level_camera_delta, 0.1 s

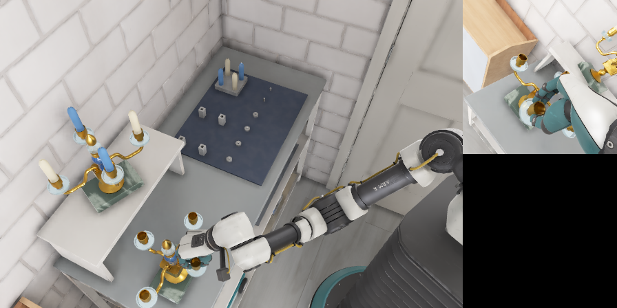R -107 1064 389, -2 100 -2, -100 -2 8, 20, tips 15 27 124, 25 61 125, 6 63 125, -10 43 56, -22 42 51. Base. Camera 1272, -1 82 58, 100 1 0

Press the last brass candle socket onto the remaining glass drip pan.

R500502500500500500485t504533487i496481492m500487494r500500500l500500500 B500500500
